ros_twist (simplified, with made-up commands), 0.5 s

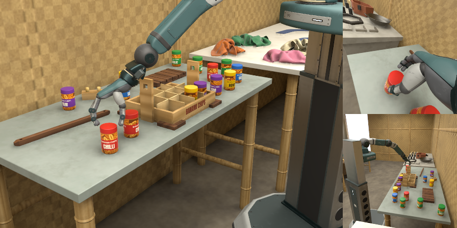R 822 -58 103, 17 29 -94, 86 -51 0, 61, tips 15 9 125, 22 84 125, 4 85 125. Base. Camera 1158 1019 572, -43 -83 -37, -89 46 -1

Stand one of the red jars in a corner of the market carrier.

twist: {linear: {x: 0.000, y: 0.000, z: -0.025}, angular: {x: 0.00, y: 0.00, z: 0.00}}
gripper: {position: 0.058}
thumb: {thumb_x: 0.000, thumb_y: 0.004, thumb_z: 0.000}
index: {index_x: -0.001, index_y: -0.007, index_z: 0.000}
middle: {middle_x: 0.000, middle_y: -0.005, middle_z: 0.000}
cmd_vel: {linear: {x: 0.000, y: 0.000}, angular: {z: 0.000}}
